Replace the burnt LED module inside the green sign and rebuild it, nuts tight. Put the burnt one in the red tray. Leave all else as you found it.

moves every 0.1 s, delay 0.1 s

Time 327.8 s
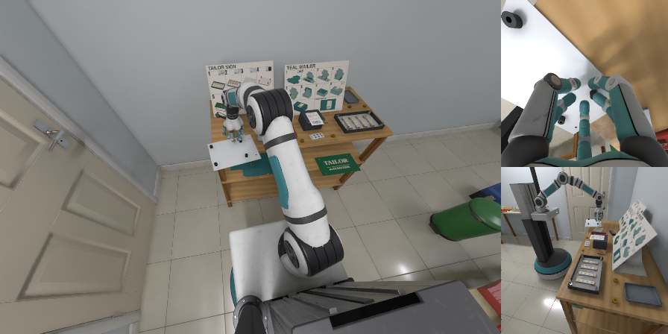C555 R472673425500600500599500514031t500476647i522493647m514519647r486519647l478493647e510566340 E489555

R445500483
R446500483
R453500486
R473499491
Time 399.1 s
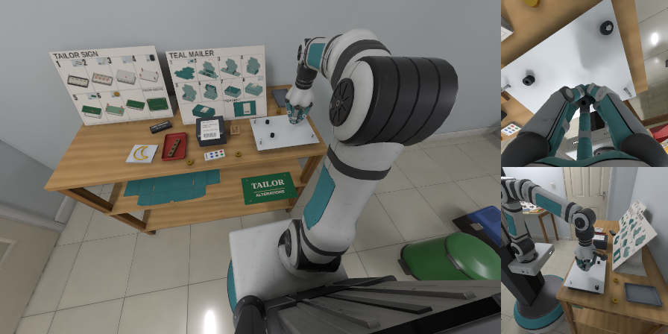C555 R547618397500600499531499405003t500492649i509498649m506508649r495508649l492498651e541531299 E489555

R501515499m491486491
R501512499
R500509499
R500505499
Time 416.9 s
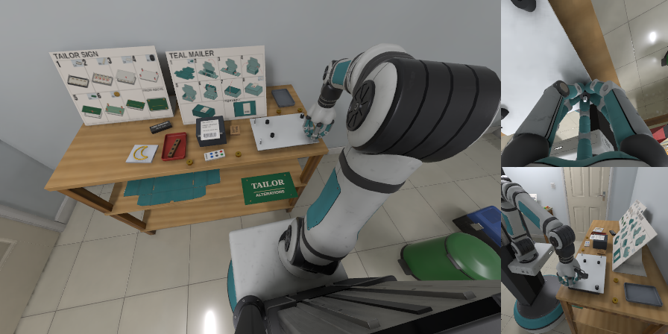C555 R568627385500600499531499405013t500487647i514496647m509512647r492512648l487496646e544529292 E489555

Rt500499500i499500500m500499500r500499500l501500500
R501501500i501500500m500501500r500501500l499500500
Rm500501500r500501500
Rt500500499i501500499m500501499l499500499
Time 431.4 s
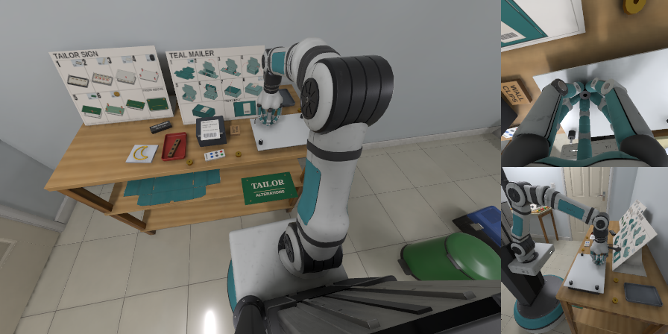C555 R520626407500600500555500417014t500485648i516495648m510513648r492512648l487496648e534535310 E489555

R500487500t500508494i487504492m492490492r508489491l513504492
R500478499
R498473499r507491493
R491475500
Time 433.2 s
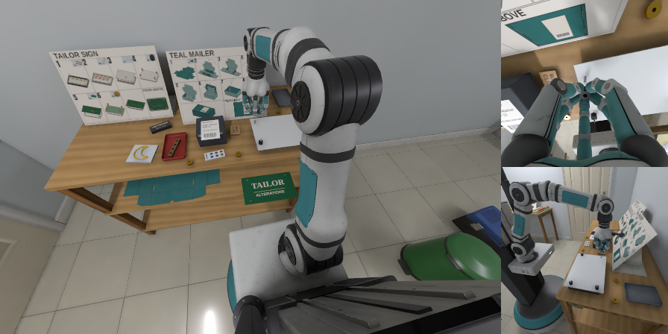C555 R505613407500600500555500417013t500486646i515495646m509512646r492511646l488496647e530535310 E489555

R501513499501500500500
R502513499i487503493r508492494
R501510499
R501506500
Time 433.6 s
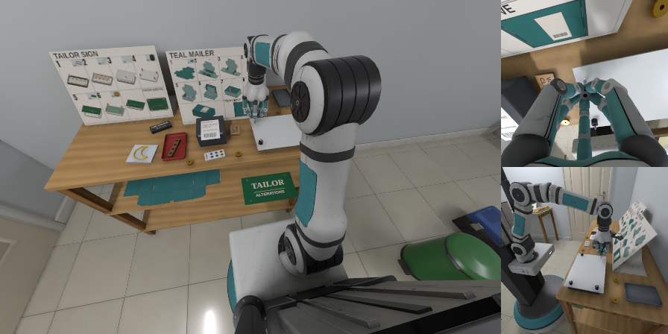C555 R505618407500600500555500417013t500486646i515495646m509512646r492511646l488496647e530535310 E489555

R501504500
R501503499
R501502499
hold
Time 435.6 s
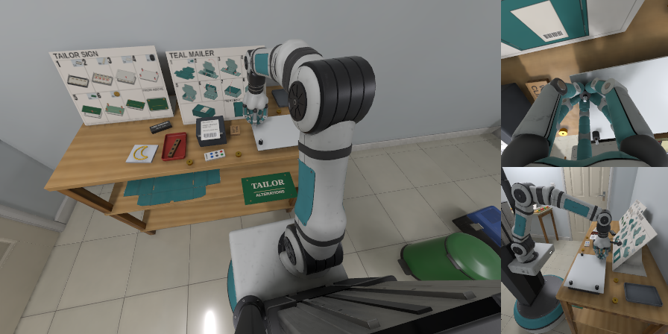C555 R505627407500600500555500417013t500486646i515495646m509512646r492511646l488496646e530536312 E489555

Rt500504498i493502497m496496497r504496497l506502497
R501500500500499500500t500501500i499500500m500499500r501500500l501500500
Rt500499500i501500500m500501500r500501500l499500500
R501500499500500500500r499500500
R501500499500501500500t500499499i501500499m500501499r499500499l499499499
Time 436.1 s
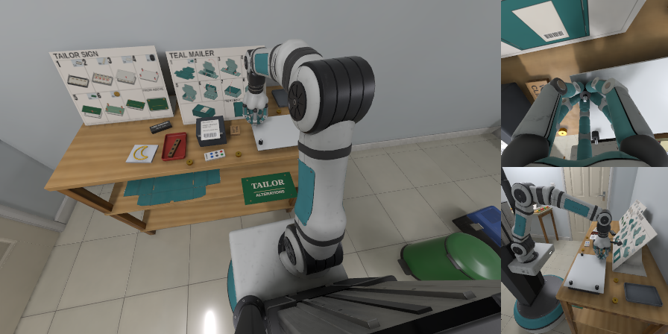C555 R505627407500600500556500417016t500484646i517495647m510513646r491512647l487496647e530536312 E489555

R501499499t500499500m501501500r499501500l499499500
R501494500t500495500i505498500m503504500r497505500l495498500
R501487500t500492500i508497500m505507500r494508500l488496500
R501478499t500493500i506497500m504505500r495507500l491497500
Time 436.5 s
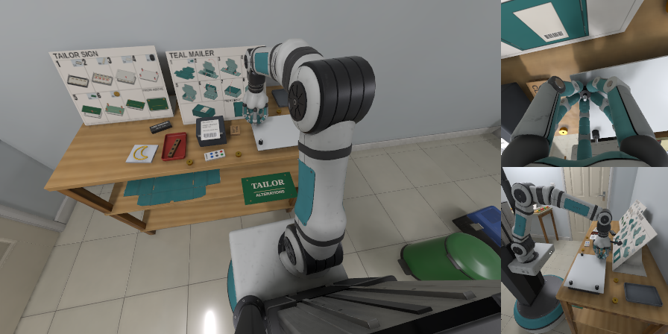C555 R505625407500600500555500417022t500481646i519494646m512515646r489515646l484495646e530536312 E489555

R501472499
R501475499t500498501i501500501
R501483498m500501500
R503490494
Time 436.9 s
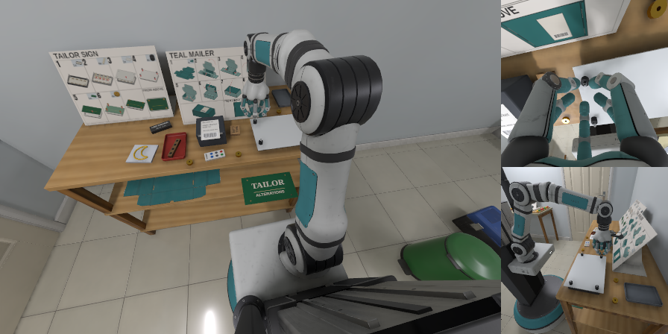C555 R505615407500600500555500417034t500475647i524492647m515520646r485520646l476492646e530535309 E489555

R504492487
R507488474
R510483463
R512482458
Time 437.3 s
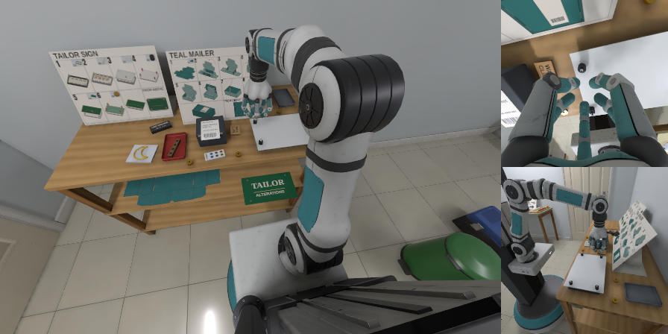C555 R507611399500600500555500417034t500475647i524493647m515520646r485520646l476492646e532532303 E489555

R511483459
R508487470
R505492481
R503496491
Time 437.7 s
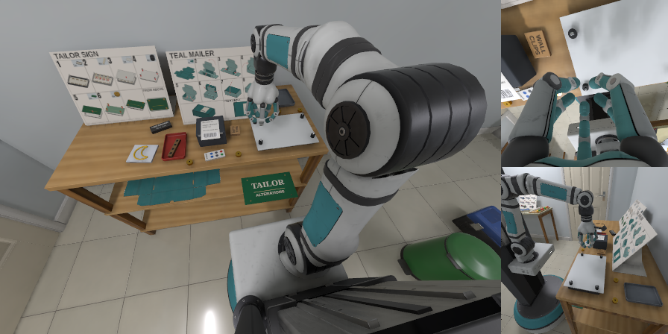C555 R511605384500600501555501417034t500475647i524493647m515520646r485520646l476492646e536527286 E489555

hold
hold
hold
Rt500501500
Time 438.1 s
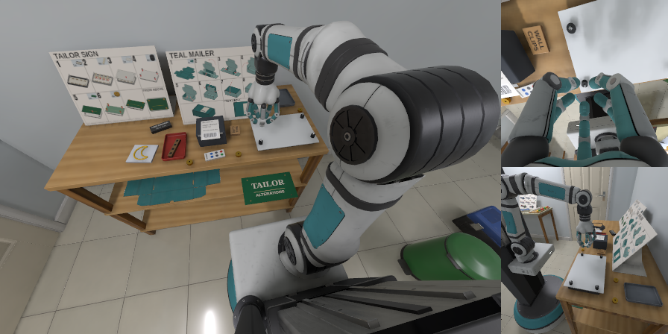C555 R511604383500600500555500417034t500475647i524493647m515520646r485520646l476492646e536527285 E489555

Rt500509500i500500502m499500502r501500502l500501502
Rt500524497i498502503m499499505r502500505l500503505
Rt500539490i500503507m502504508r499505508l494504508
Rt500538486i500504506m500501506r502501506l498505506
Ri506501505m499499503l501504503
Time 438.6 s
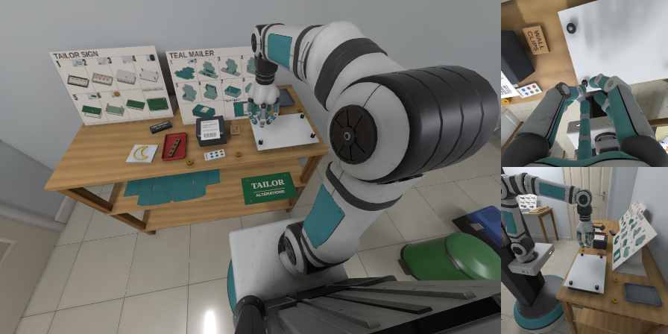C555 R511604383500600500555500417026t500506643i526494653m516523653r485524653l471495654e536527285 E489555

Ri498502501
Rt500506494i498501500m498498501r502497500
Rm499498500r501499500
Rt500494504i508493500m499499500l493491500
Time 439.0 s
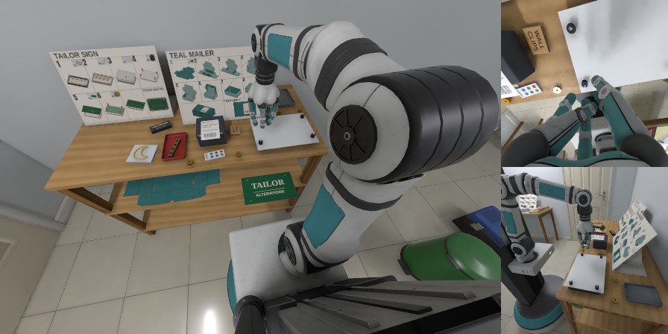C555 R511604383500600500555500417035t500524631i526496655m515522656r487522655l474498655e536527285 E489555

Rt500486509i508493501
Rt500486508i509494501l490492501
Rt500485508i513495501l484494501
Rt500484507i513495500l483494501
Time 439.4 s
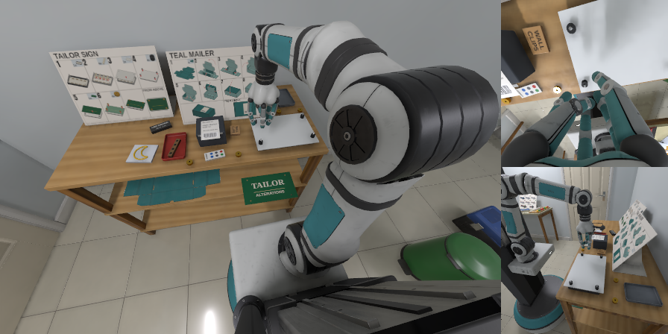C555 R511604383500600500555500417026t500513638i533490656m514521655r488522655l468490655e536527285 E489555

Rt500483506i513495500l484494500
Rt500483505i514495499l484495499
Rt500491502i515495499l485495498
Rt500498499i515495498l485495497
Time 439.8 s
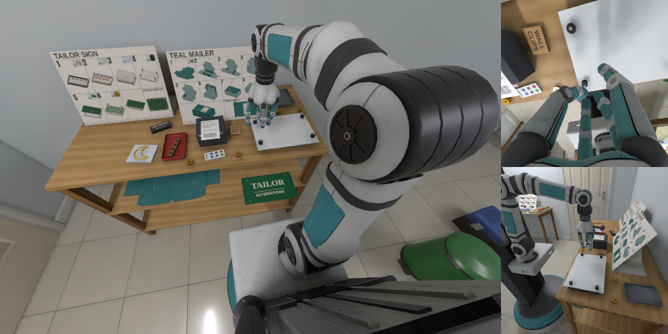C555 R511604383500600500555500417024t500491646i550484656m514521655r488522655l446482656e536527285 E489555

Ri515495497l485495497
Ri514495497l484495496
Ri515495496l484495495
Ri515495495l486495495
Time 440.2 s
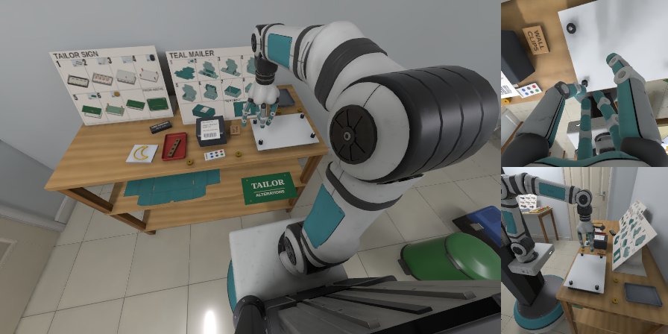C555 R511604383500600500555500417024t500491645i568478653m514521655r488522655l428476652e536527285 E489555

Rt500499500i514496495l489497495
Rt500498501i511497495 B497502500
Rt500497502 B490506500
B483510500
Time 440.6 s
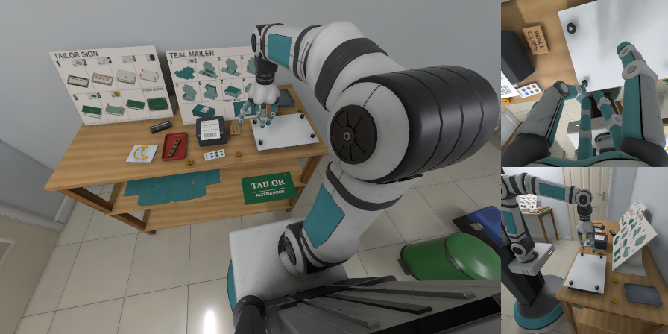C555 R511605383500600500555500417024t500490645i582473648m514521655r488522655l416473647e536527285 E489555

B476515500
B470519500
B464523499
B458527499
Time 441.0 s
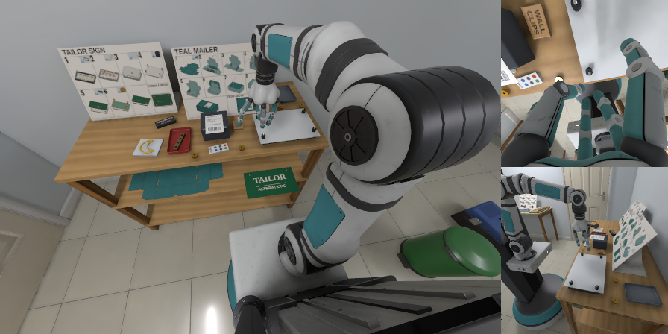C555 R511604383500600500555500417026t500488647i586472646m514521655r488522655l414473646e535527282 E489555

B453530500
B450532500
B447534499
B444535499
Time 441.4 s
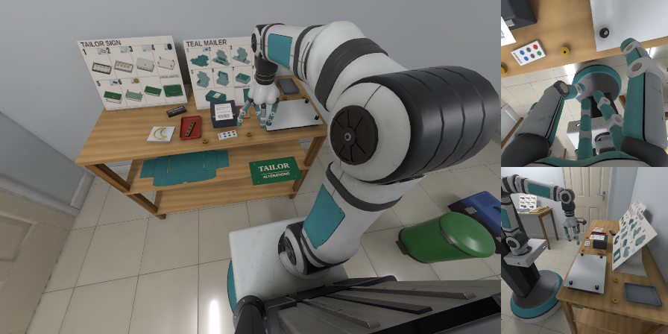C555 R511604383500600500555500417026t500488647i586472646m514521655r488522655l414473646e536527285 E489555

B442536500
B442537500
B443537499
B444536499
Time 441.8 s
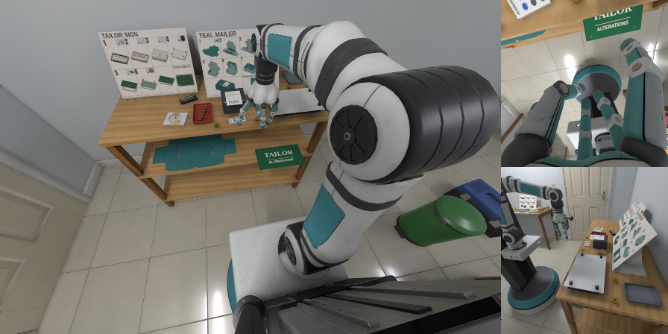C555 R511604383500600500555500417026t500488647i586472646m514521655r488522655l414473646e536527285 E489555

B446535500
B449533500
B452530499
B457527499
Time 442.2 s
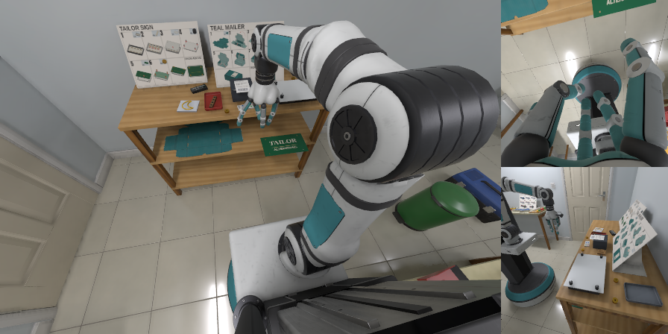C555 R511604383500600500555500417026t500488647i586472646m514521655r488522655l414473646e536527285 E489555

B462524500
B468521500
B474517500
B481512500
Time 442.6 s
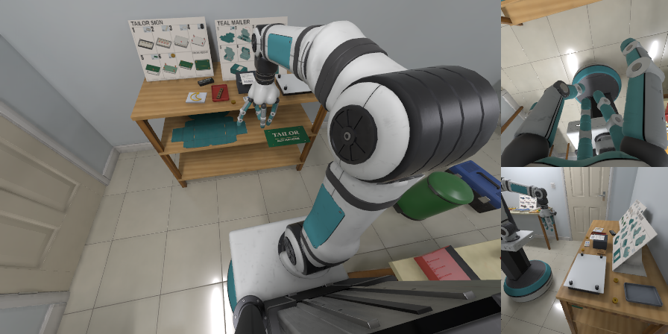C555 R511604383500600500555500417026t500488647i586472646m514521655r488522655l414473646e536527286 E489555

B488507500
hold
hold
hold
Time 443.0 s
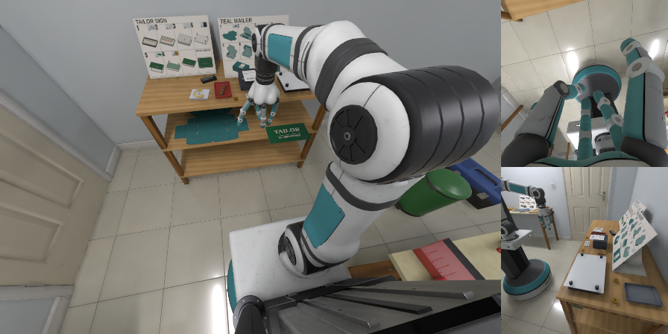C555 R512604383500600500555500417026t500488647i586472646m514521655r488522655l414473646e536527285 E489555

hold
hold
hold
R505505503502501502500
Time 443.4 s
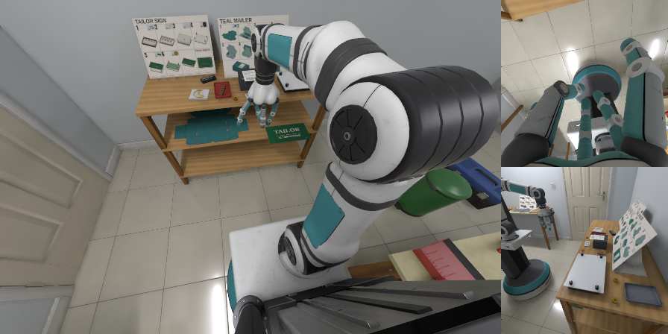C555 R511604383500600500555500417026t500488647i586472646m514521655r488522655l414473646e536527285 E489555

R510513507505502504500
R517525513510503508500
R523535518514504512500
R527543522516504514500
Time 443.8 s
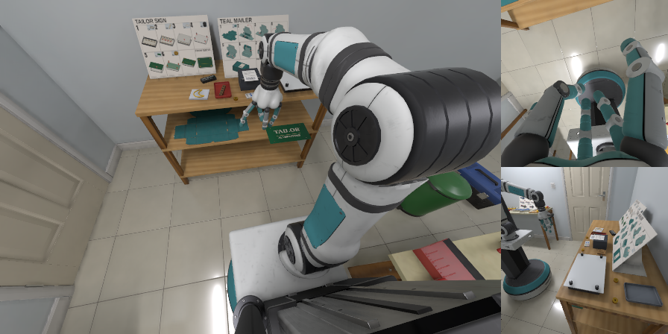C555 R516613388491599511552514416026t500488647i586472646m514521655r488522655l414473646e538527283 E489555

R528546524518505515500
R528544523517505513500
R526540521515505511500
R523536520514505510500
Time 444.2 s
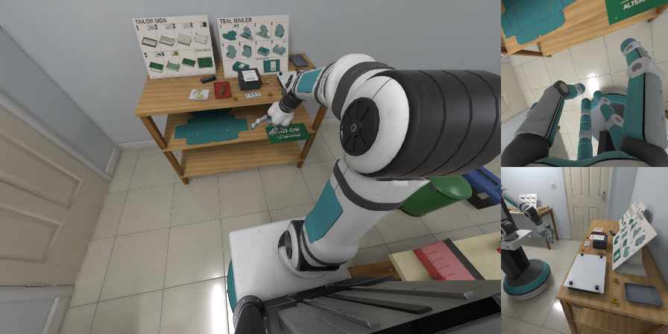C555 R527631399473590534541543419026t500488647i586472646m514521655r488522655l414473646e540528288 E489555

R521533517513504508500
R520530515511504507500
R518529515510504507500
R518530516511504506500
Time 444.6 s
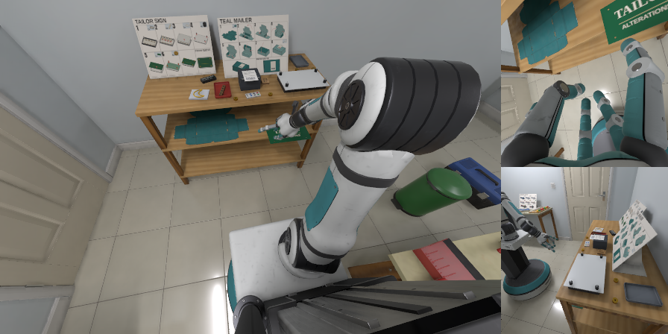C555 R535645407465579551529560426026t500488647i586472646m514521655r488522655l414473646e544531300 E489555

R518530516511504505500
R519531516511504505500
R520534518512504505500
R522538521513505505500
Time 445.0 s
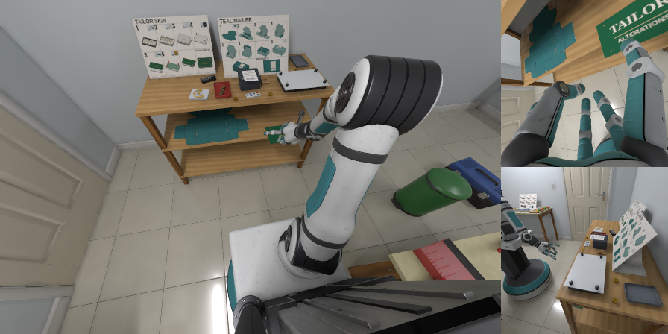C555 R543659414463567564520573435026t500488647i586472646m514521655r488522655l414473646e551538315 E489555

R525541523514506504500
R526544524515507504500
R526545525516508503500
R527546525516508502500
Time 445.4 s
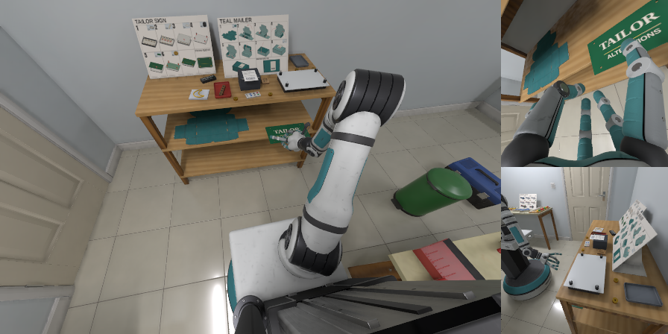C555 R553677425465551579510586449026t500488647i586472646m514521655r488522655l414473646e561557335 E489555

R526546525516508501500
R526546525516509501500
R525545525516509500500
R523543524515508500500
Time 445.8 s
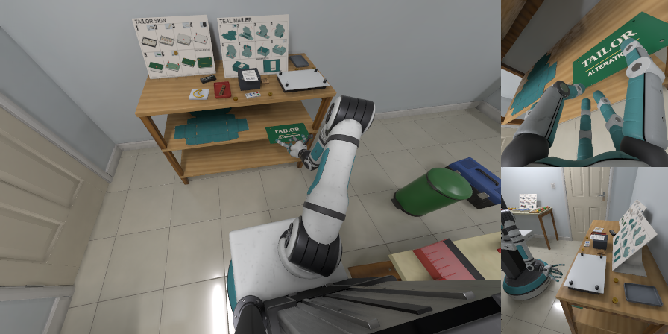C555 R564694435474533591504594467026t500488647i586472646m514521655r488522655l414473646e568577347 E489555

R520538520513507500500
R514526514510505500500
R508514508506503500500
R503505503
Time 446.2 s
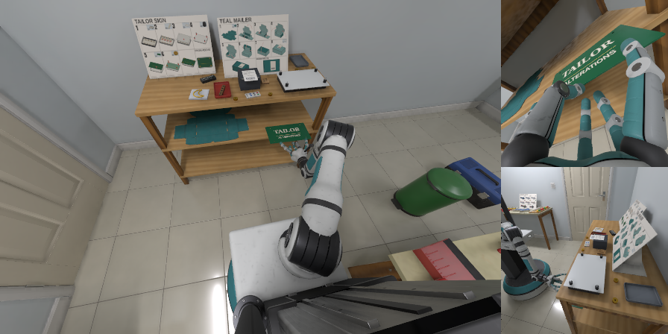C555 R573711444483515597502599485026t500488647i586472646m514521655r488522655l414473646e572605354 E489555

hold
R499498500501500500500
hold
hold
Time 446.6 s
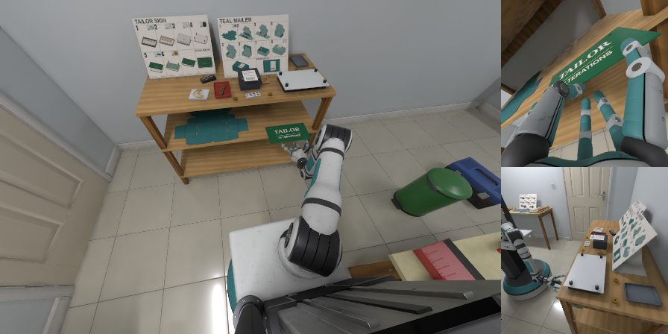C555 R574711444484514598502599486026t500488647i586472646m514521655r488522655l414473646e572606354 E489555

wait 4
R499499500
hold
hold
R498498506
R497498513
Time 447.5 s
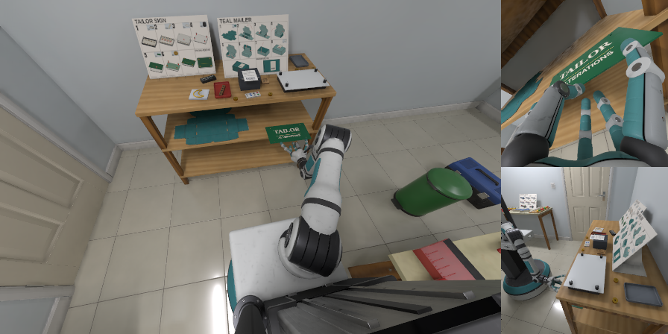C555 R573711446484514598502599486026t500488647i586472646m514521655r488522655l414473646e571606355 E489555

R495499522
R494499528499500499500
R494498530
R495498529499501500500
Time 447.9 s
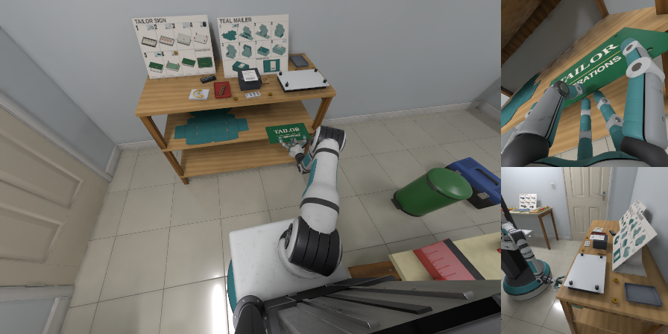C555 R571711455484514598503599486026t500488647i586472646m514521655r488522655l414473646e569608356 E489555

R496498525498501500500
R497496519497500499500
R498494512496500499500
R499492507496500499500
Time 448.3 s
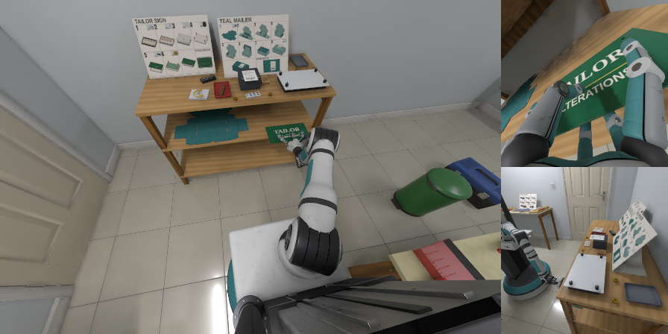C555 R570711465484518597503598483026t500488647i586472646m514521655r488522655l414473646e565611357 E489555

R499492503495500499500
R499491501495500499500
R500491501496500499500
R500493500496500499500
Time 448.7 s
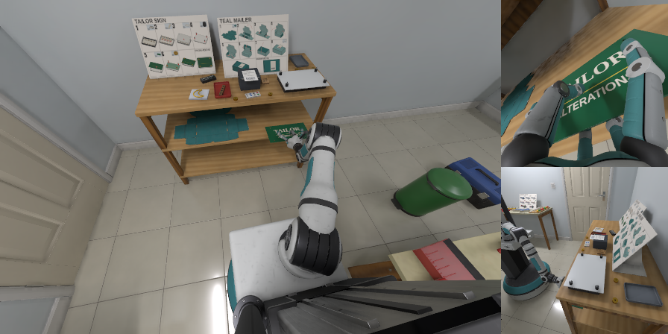C555 R569708467485525596504597476026t500488647i586472646m514522656r488522655l414473646e564605357 E489555

R500495500
hold
hold
Rt500511495
Rt500521487
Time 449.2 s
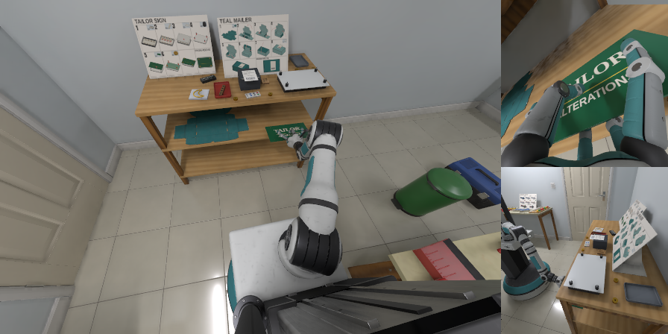C555 R569707467485528595505596473027t500488647i586472646m514522656r488522655l414473646e564602357 E489555

hold
hold
hold
Rt500501499
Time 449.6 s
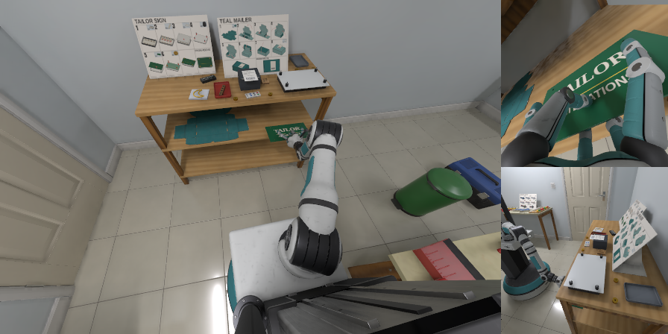C555 R569707467485527595505596473024t500507636i586472646m514522656r488523655l414473646e564602357 E489555

Rt500500501
Rt500499503
Rt500498505
Rt500497505
Rt500499501
Rt500503495
Rt500497500
Rt500512485
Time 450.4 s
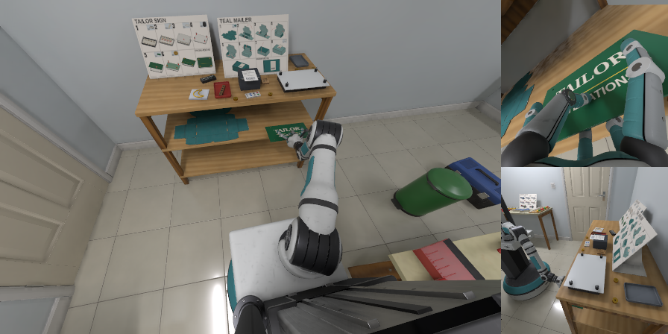C555 R569707467485527595505596473023t500506638i586472646m514522656r488523655l414473646e564602357 E489555

Rt500518476
Rt500518476
Rt500520469
Rt500519469r500498500
